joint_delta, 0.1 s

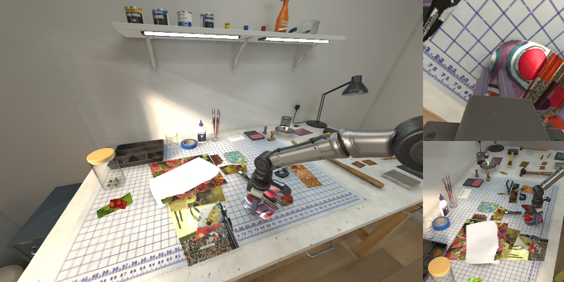R joints -28 17 22 91 1 49 -12, 380 209 13, -1 2 -100, 64 -77 -2, 15. Camera 87 474 530, 83 -25 -49, -29 -96 0

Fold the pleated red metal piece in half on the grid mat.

R499500502501500497500495
